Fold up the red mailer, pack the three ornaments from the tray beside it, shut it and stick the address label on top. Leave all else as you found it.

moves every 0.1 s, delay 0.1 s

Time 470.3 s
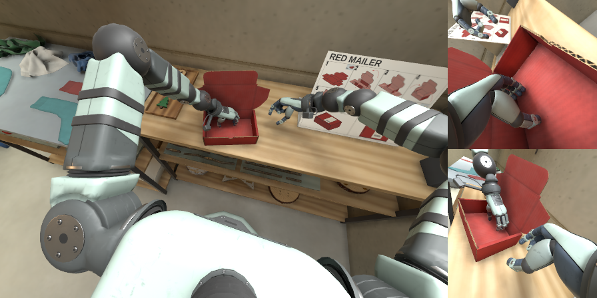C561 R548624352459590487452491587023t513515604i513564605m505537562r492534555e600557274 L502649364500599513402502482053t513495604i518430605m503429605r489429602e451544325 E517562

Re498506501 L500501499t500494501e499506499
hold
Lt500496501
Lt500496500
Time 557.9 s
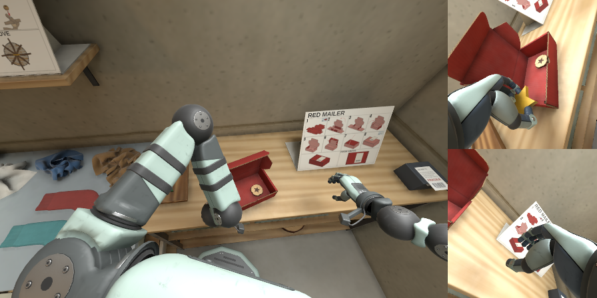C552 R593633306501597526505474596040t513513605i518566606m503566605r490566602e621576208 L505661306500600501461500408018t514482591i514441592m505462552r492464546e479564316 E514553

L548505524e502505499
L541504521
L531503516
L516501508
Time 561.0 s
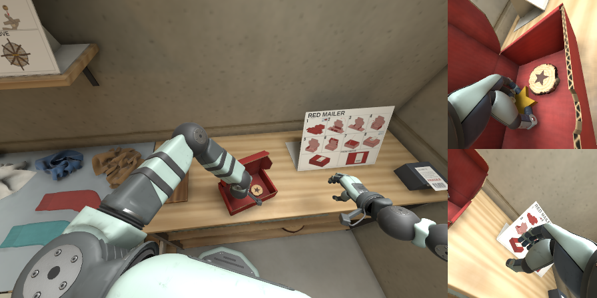C552 R593633306501597526505474596040t513513605i518566606m503566605r490566602e621576207 L523684333500600501461500408018t514482591i514441592m505462552r492464546e475579318 E514553

hold
Lt499501500i500499500
Lt500502500i500499500
Lt499506500i499495500
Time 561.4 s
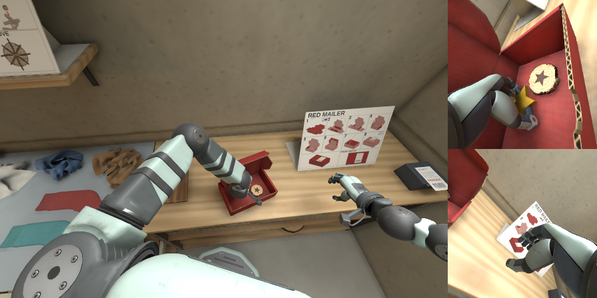C552 R593633306501597526505474596040t513513605i518566606m503566605r490566602e621576207 L523684333500600501461500408020t514483591i514439592m505462552r492464546e475579318 E514553

Lt499509500i499491499m500501504r500501504
Lt499506500m500500505r500503505
Li500496500m500500505r500502506
Li500499500m500500505r500501505
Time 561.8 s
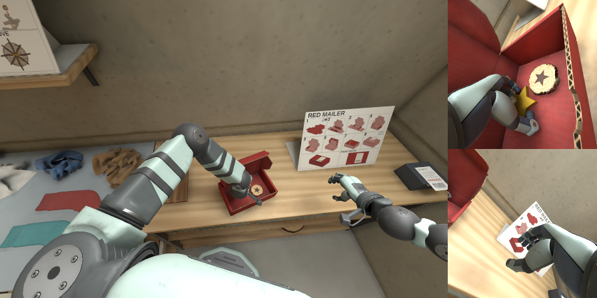C552 R593633306501597526505474596040t513513605i518566606m503566605r490566602e621576207 L523684333500600501461500408031t513491591i513431591m505463555r492465549e475579318 E514553

Lm500500504r500500504
L499500499m500501504
hold
hold
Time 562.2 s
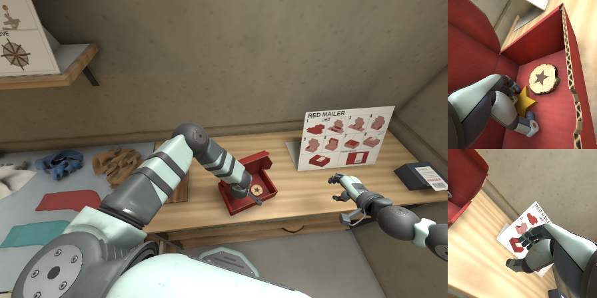C552 R593633306501597526505474596040t513513605i518566606m503566605r490566602e621576207 L523684333500600501461500408032t513491591i513430591m505463561r492467555e475579318 E514553

hold
L499494500
L499486500
L499475498
L501465494
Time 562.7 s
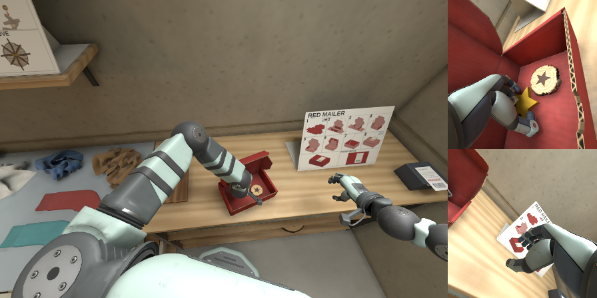C552 R593633306501597526505474596040t513513605i518566606m503566605r490566602e621576207 L523682333500600501461500408032t513491591i513430591m505464562r492466555e475578318 E514553

L504463484e500478500
L510467469500501500500
L503473460500503500500
L485479460500507500500
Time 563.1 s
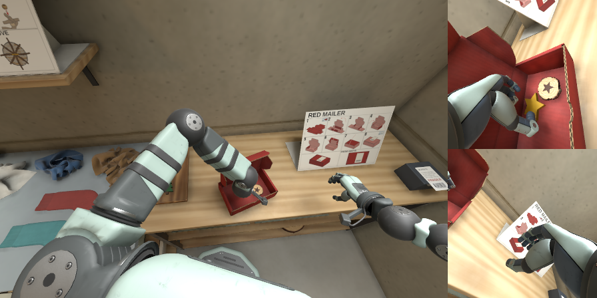C552 R593633306501597526505474596040t513513605i518566606m503566605r490566602e621576207 L526668326500600500461500408032t513491591i513430591m505464562r492466555e475568318 E514553

L466485466500510500500
L454489472500512500500
L450492475500512500500
L450493475499513500500e460494511
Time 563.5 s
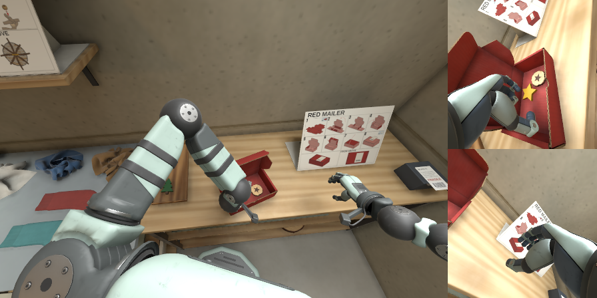C552 R593633306501597526505474596040t513513605i518566606m503566605r490566602e621576208 L514661312500600501449501414032t513491591i513430591m505464562r492466555e471562319 E514553

L456495479499512500500e450499512
L464497487500510500500e441501509
L470498492500509500500e425508504
L473497494499508500500e410519496
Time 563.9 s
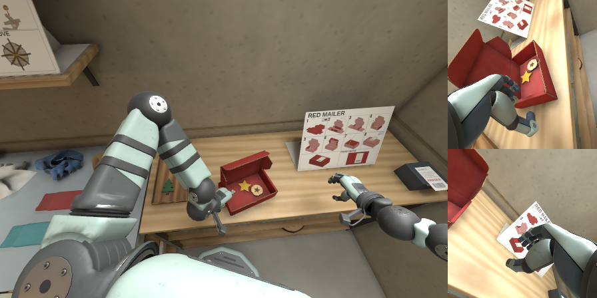C552 R593633306501597526505474596040t513513605i518566606m503566605r490566602e621576207 L496659304500600500435500424032t513491591i513430591m505464562r492466555e452561323 E514553

L473499499499509499500e402525483
L473501507500510499500e414519473
L472502513501511499500e432509468
L471503515501511500500e444503466
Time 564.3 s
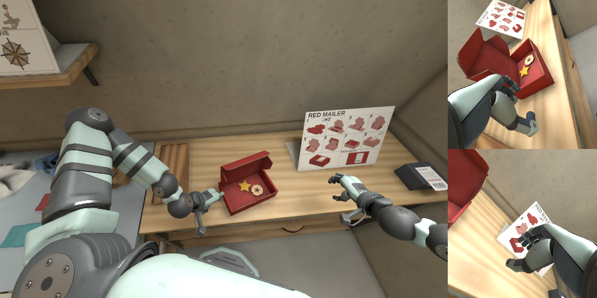C552 R593633306501597526505474596040t513513605i518566606m503566605r490566602e621576207 L485659304500600499427499432032t513491591i513430591m505464562r492466555e416568317 E514553

L464505519501514500500e448499460
L456507524501517500500
L451507526500518499500
L451507525500518500500
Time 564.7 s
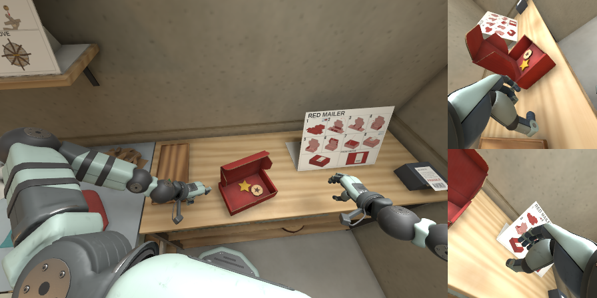C552 R593633306501597526505474596040t513513605i518566606m503566605r490566602e621576207 L470661312500600501415500448032t513491591i513430591m505464562r492466555e392568301 E514553

L452507524500517500500
L452507525500517500500
L452507525500517500500
L454506524500517500500
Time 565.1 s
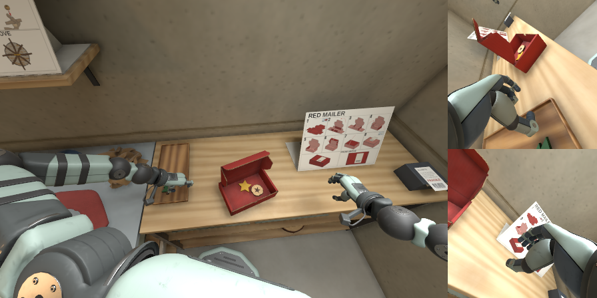C552 R593633306501597526505474596040t513513605i518566606m503566605r490566602e622576208 L450665324500600501404501471032t513491591i513430591m505464562r492466555e384568290 E514553

L460505521500515501500
L468504516500512501500
L483502508500507500500
L494500502
